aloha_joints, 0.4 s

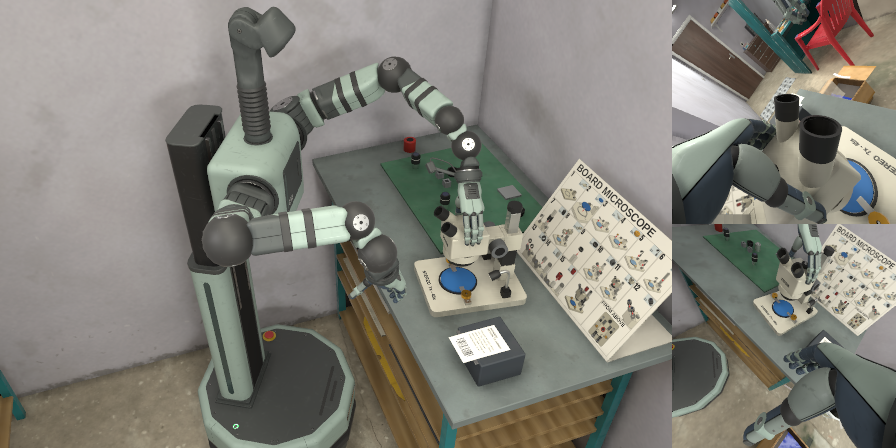R joints 162 57 27 107 64 -49 -75, 379 -307 253, -48 5 -88, 71 60 -35, 81, tips 13 -10 103, 18 89 104, 3 90 105, -11 90 102. L joints 115 20 65 81 34 -30 -82, 553 -4 198, -2 -3 -100, -31 95 -3, 81, tips 13 12 102, 18 -91 102, 4 -89 106, -10 -89 103. Torso joints 705. Base. Camera 527 -1217 1209, -18 75 -64, 98 20 -4
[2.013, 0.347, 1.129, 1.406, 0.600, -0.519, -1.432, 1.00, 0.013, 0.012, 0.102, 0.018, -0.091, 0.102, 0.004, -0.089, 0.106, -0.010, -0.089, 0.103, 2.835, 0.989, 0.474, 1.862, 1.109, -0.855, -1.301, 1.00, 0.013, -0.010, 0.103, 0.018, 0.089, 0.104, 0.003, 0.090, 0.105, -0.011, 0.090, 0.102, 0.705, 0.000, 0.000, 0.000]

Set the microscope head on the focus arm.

[2.016, 0.350, 1.128, 1.405, 0.602, -0.524, -1.433, 1.00, 0.013, 0.013, 0.102, 0.018, -0.093, 0.100, 0.003, -0.092, 0.105, -0.010, -0.091, 0.101, 2.833, 0.988, 0.474, 1.861, 1.108, -0.855, -1.300, 1.00, 0.013, -0.010, 0.103, 0.018, 0.089, 0.104, 0.003, 0.089, 0.105, -0.011, 0.090, 0.102, 0.705, 0.000, 0.000, 0.000]
